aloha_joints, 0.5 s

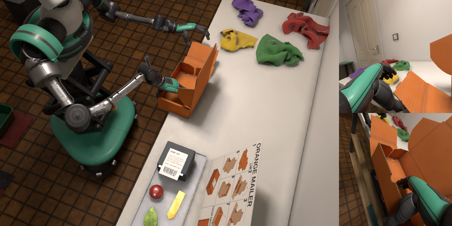R joints 70 35 -74 103 45 -65 34, 524 -23 819, 0 -7 -100, 84 55 -4, 96, tips 16 -8 123, 21 106 124, 4 107 125, -12 107 122, -28 104 102. L joints 3 26 -4 121 -16 -44 74, 570 283 878, 71 -18 -68, -64 -58 -51, 77, tips 14 0 124, 21 -92 125, 4 -92 125, -12 -92 122, -28 -94 107. Torso joints 214. Base. Camera 819 -864 2073, -18 51 -84, 94 34 0
[0.049, 0.462, -0.066, 2.105, -0.272, -0.775, 1.298, 0.80, 0.014, 0.000, 0.124, 0.021, -0.092, 0.125, 0.004, -0.092, 0.125, -0.012, -0.092, 0.122, -0.028, -0.094, 0.107, 1.215, 0.607, -1.297, 1.804, 0.783, -1.141, 0.599, 1.00, 0.016, -0.008, 0.123, 0.021, 0.106, 0.124, 0.004, 0.107, 0.125, -0.012, 0.107, 0.122, -0.028, 0.104, 0.102, 0.214, 0.000, 0.000, 0.000]

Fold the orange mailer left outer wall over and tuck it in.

[0.332, 0.437, -0.117, 2.099, 0.061, -1.263, 1.240, 0.76, 0.016, -0.003, 0.125, 0.021, -0.092, 0.125, 0.004, -0.092, 0.125, -0.012, -0.092, 0.122, -0.028, -0.095, 0.107, 1.216, 0.584, -1.311, 1.752, 0.828, -1.163, 0.568, 1.00, 0.015, -0.007, 0.123, 0.021, 0.106, 0.124, 0.005, 0.103, 0.127, -0.012, 0.107, 0.122, -0.029, 0.105, 0.102, 0.213, 0.000, 0.000, 0.000]
